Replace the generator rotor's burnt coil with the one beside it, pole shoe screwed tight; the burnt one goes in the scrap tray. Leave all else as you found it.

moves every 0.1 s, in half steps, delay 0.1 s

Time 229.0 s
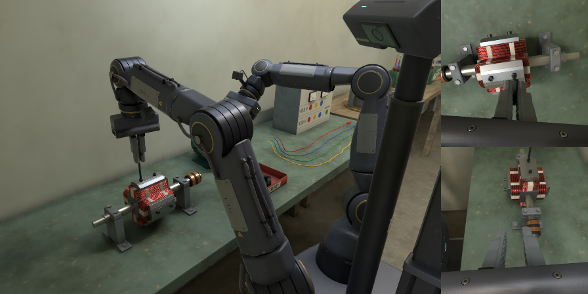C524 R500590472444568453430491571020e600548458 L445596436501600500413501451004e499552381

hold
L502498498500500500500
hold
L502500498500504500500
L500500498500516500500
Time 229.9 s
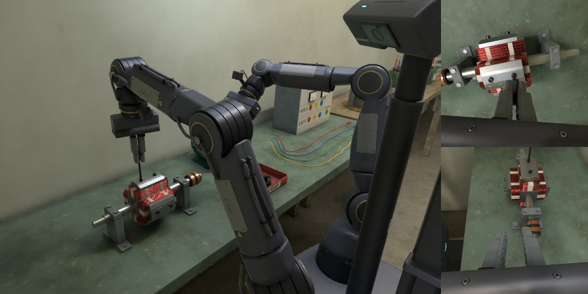C524 R500590472444568453430491571020e600548458 L445596436500600500411500455004e499552381

L498502498500530500500
L500502498500524500500
L500502498500518500500
L500502498500514500500
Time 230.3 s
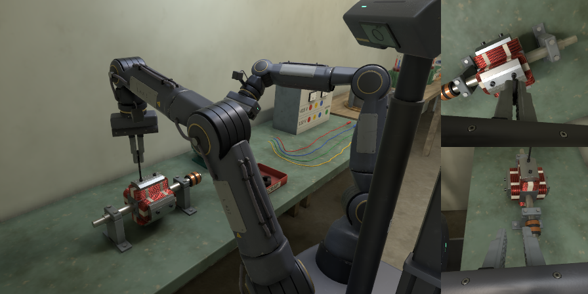C524 R500590472444568453430491571020e600548458 L445596436500600500404500473004e498552381

L500502498500514500500
L500502498500514500500
L500502498500514500500
L500502498500514498500
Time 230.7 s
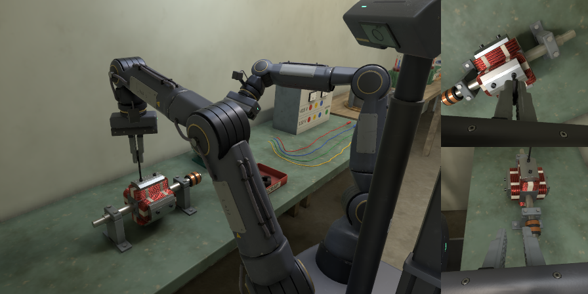C524 R500590472444568453430491571020e600548458 L445596436500600500402500481004e498552380

L500502498500514498500
L500502498500514500500
L500502498500514500500
L500502498500514500500
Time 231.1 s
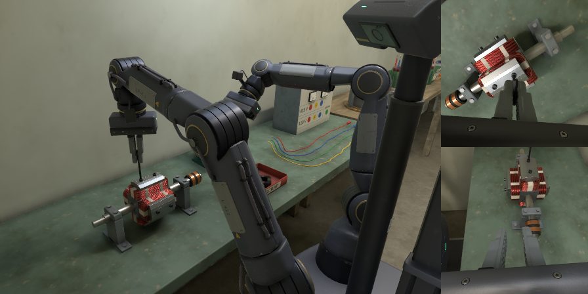C524 R500590472444568453430491571020e600548458 L444596436500600500401500489004e498552380

L500502498500514500500
hold
hold
hold
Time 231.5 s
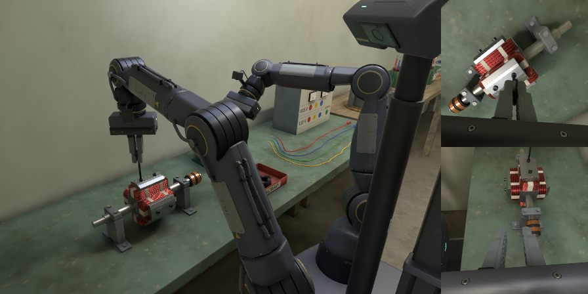C524 R500590472444568453430491571020e600548458 L444596436500600500400500495004e497553380

L500502498500506500500
hold
hold
hold
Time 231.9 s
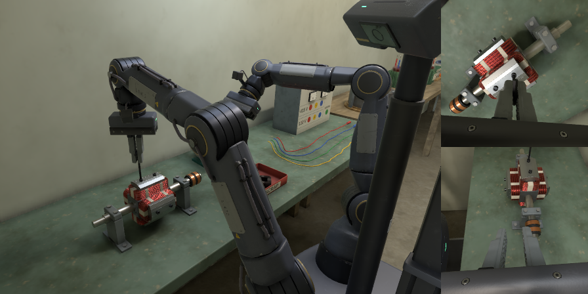C524 R500590472444568453430491571020e600548458 L444596436500600500400500496004e497553380

L502502498500492500500
L502500498500484500500
L502488498500486500500
L502474498
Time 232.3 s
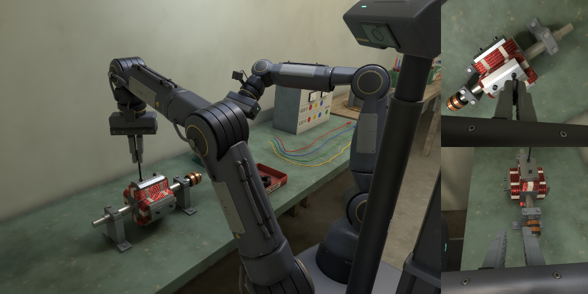C524 R500590472444568453430491571020e600548458 L444596436500600500401500490004e497552380

L502460498502498500500
L506454501502498498500
L521464510505488493500
L541478519512478488500
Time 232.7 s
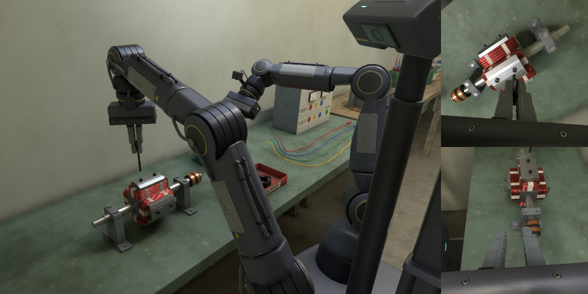C524 R500590472444568453430491571020e600548458 L445588436501600501401501487004e497553382

L562490529520474481500
L577496536523472475500
L581500538523472472500
L584500541524472470500
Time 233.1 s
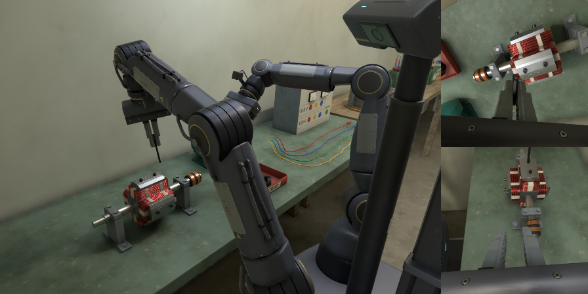C524 R500590472444568453430491571020e600548458 L458587443514598515407518469004e499551378

L583500539522474469500
L583500539522474467500
L581498538520476467500
L582496541518476465500
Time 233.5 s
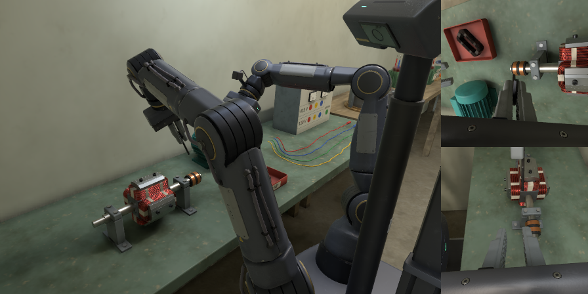C524 R500590472444568453430491571020e600548458 L475587451530589534421543457004e502549370

L582496541517476462500
L579496538516478464500e514494476
L567492536512488476500
L553488534508496489500
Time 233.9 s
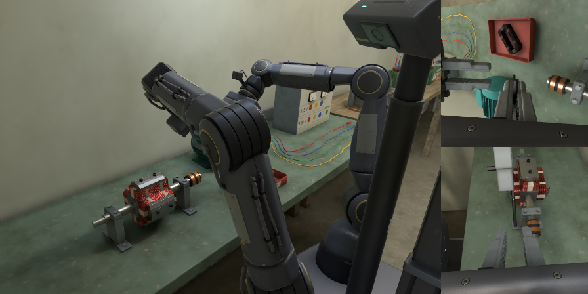C524 R500590472444568453430491571020e600548458 L491587460544575550442566452004e505548364

L542488530
L531488522
L516492513
hold
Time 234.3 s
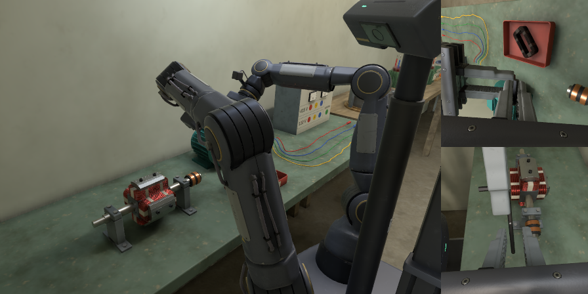C524 R500590472444568453430491571020e600548458 L499584466545573552444568454004e506547365

L502498498
hold
hold
hold
R503500494
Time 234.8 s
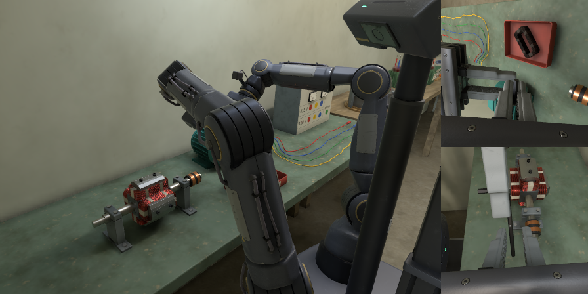C524 R500590472444568453430491571020e600548458 L499584466545573552444568454004e506547365

R506500491500500500480
hold
hold
hold
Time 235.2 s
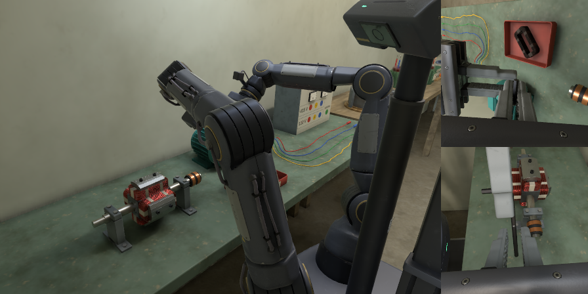C524 R500590471444568453430491571009e601548458 L499584466545573552444568454004e506547365

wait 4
L500500498500500500512
hold
hold
hold
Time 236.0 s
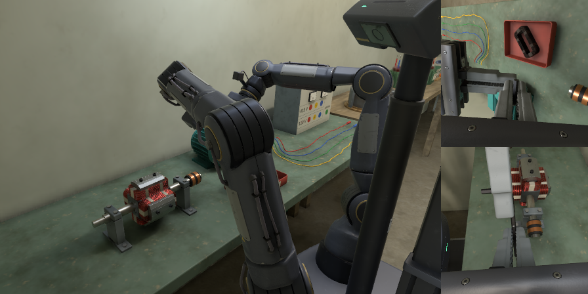C524 R500590471444568453430491571004e601548458 L499584466545573552444568454004e506547365

L502498498
hold
L499492494
L490480486
L480466476
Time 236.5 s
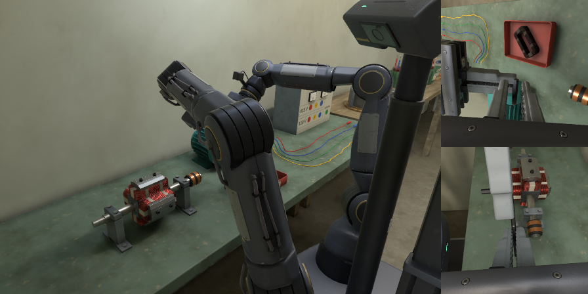C524 R500590471444568453430491571004e601548458 L499584466545573552444568454016e506547365

L472452465
R508494503 L470452464500500500540
R520482512 L477462472500500500540
R539484531499506494500 L487476481500500500540
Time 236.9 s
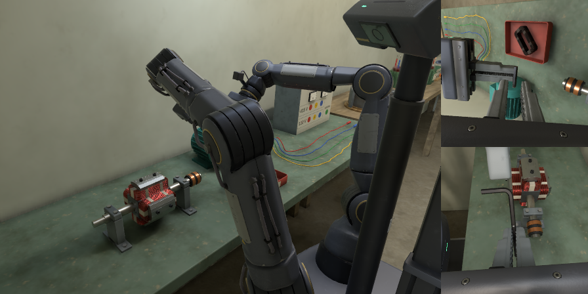C524 R501590471444568453430491571004e601548458 L493576460545573552444568454016e506548363

R562500551497514481500 L497488491500500500540
R578520566495522473500 L500496498500500500531
R583538571495524469500
R585548572498526467500
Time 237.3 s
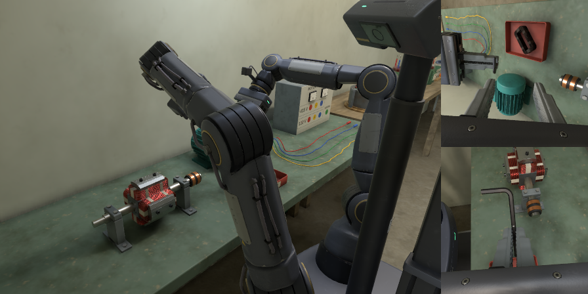C524 R512590481447573457437500577004e605548458 L491573458545573552444568454056e505548362

R587550572500528467500
R587550572502528468500
R587552574504528468500
R587550574504530468500
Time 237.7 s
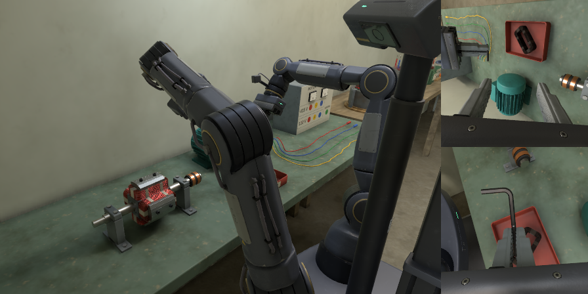C524 R529600496457583465454513588004e607549459 L491573458545573552444568454060e505548363

R587550574503530470500
R587548574505532472500
R585548574507532473500
R587548572507532473500
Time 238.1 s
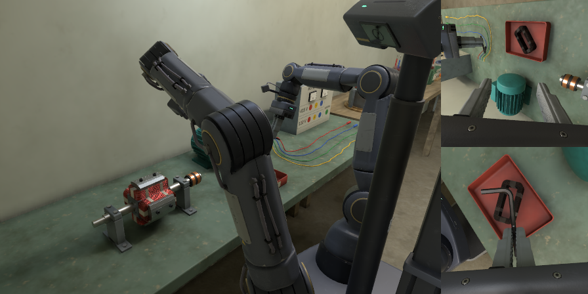C524 R547611512470592475478519596004e607549460 L491573458545573552444568454060e505548363

R585548574508532475500
R587548574510534475500
R587546574512534476500
R587546572512534478500
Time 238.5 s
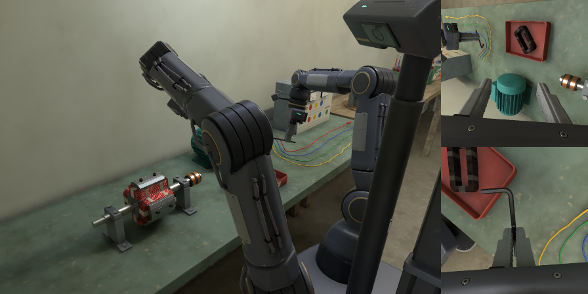C524 R565621528482597486504515599004e603550464 L491573458545573552444568454060e505548363

R587546574512534478500
R576552566511534482500
R560564551511534486500e464518532
R539564531508526491500
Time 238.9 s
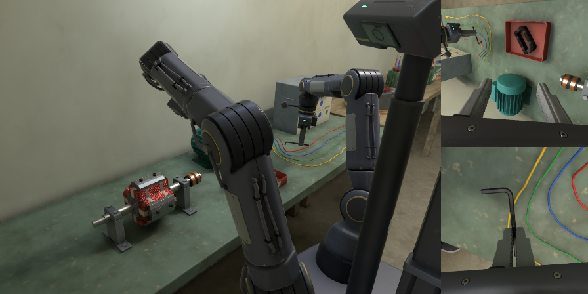C524 R582632543496600496530505595004e598553470 L491573458545573552444568454060e505548363

R518554515505514495500
R504534503
R498516498
hold
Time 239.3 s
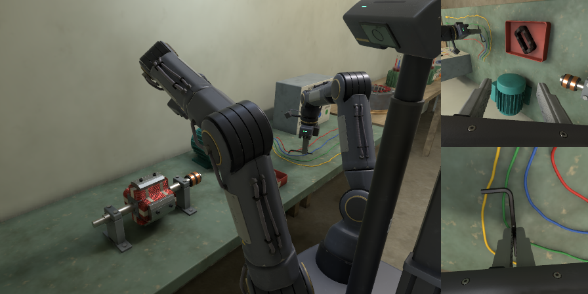C524 R587643547500600500542500591004e593556474 L492573458545573552444568454060e505548363

hold
hold
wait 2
R498496498
hold
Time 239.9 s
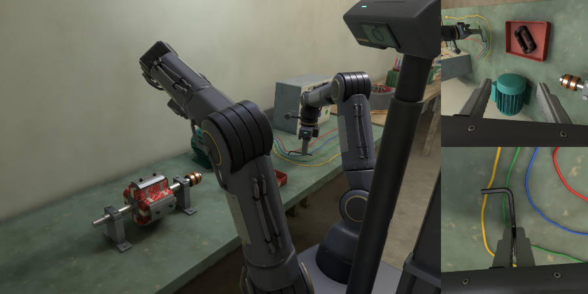C524 R587644547500600500542500591004e593556475 L492573458545573552444568454060e505548363

hold
hold
R503510496
R503522496
R503528496
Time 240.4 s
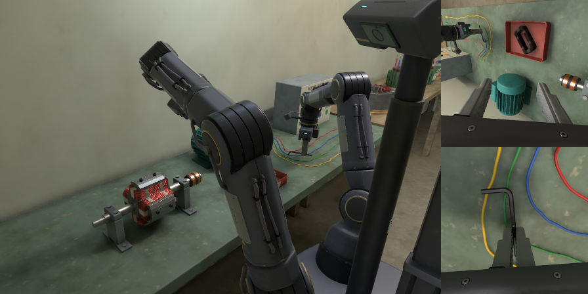C524 R587645547500600500542500591004e593556475 L492573458545573552444568454060e505548363

R502524498
R502520498
R502514498500500500516
R500508498
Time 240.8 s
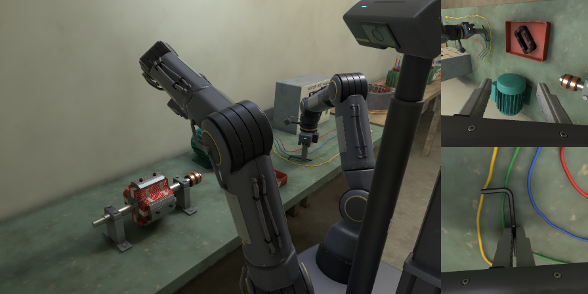C524 R587650547500600500542500591004e592557476 L492573458545573552444568454060e505548363

R500502498
hold
hold
hold
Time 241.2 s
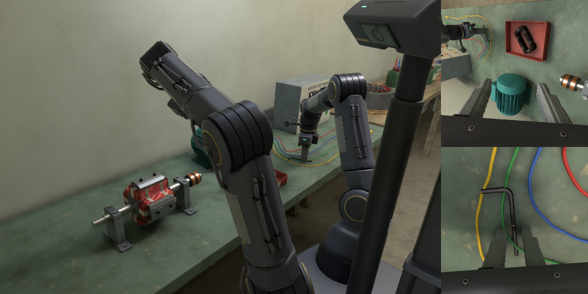C524 R587651547500600500542500591020e592557477 L492573458545573552444568454060e505548363

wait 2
R500482498
R500466498
R500448500
R499438504502500500540
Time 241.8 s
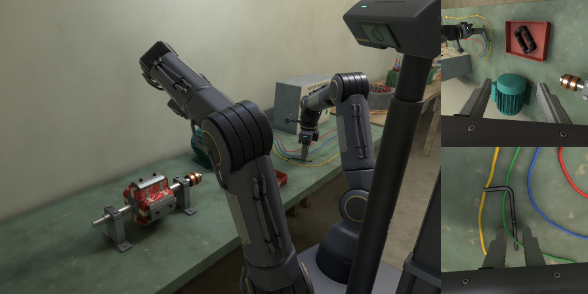C524 R588647547500600500541500591020e593556476 L492573458545573552444568454060e505548363

R498424510508500499540
R499414516514500500540
R499410518516500501540
R499414520516500503531
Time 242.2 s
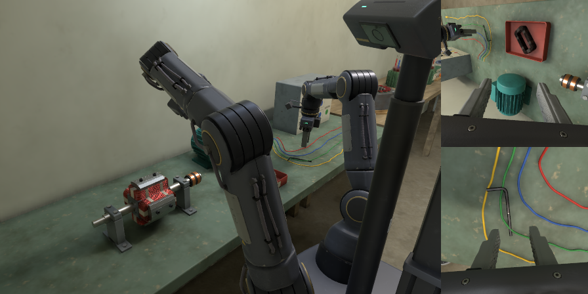C524 R587631550500600507542494591046e596554471 L492573458545573552444568454060e505548363

R497434516512500502500
R498456510508500501500
R499478504
hold
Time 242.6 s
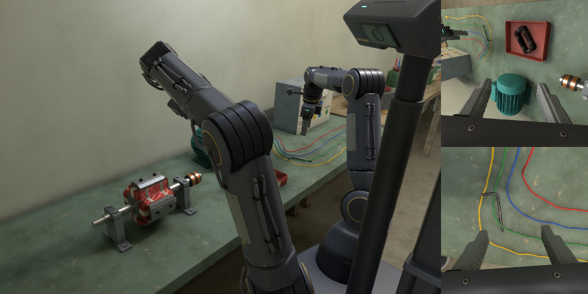C524 R587619553498599514542488590069e599552467 L491573458545573552444568454060e505548363

hold
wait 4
R502500498
hold
hold
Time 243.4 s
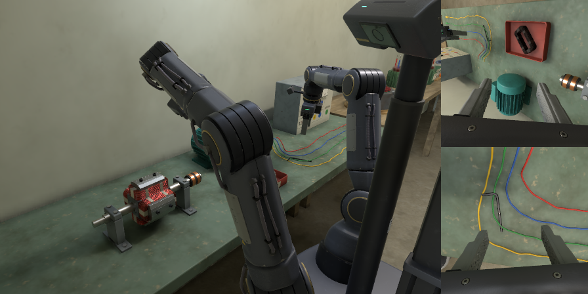C524 R587619553498599514542488590069e599552467 L492573458545573552444568454060e505548363

hold
hold
hold
hold
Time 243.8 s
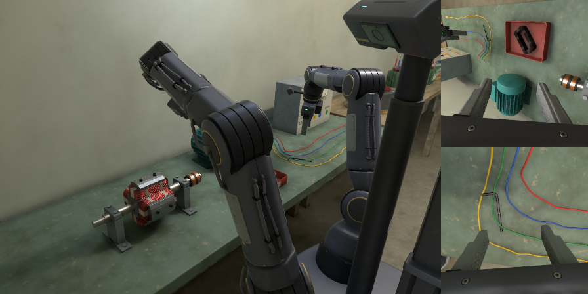C524 R587619553498599514542488590069e599552467 L492573458545573552444568454060e505548363

hold
hold
hold
hold
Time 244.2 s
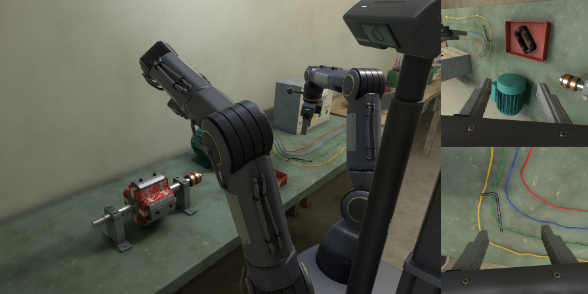C524 R587619553498599514542488590069e599552467 L492573458545573552444568454060e505548363

done
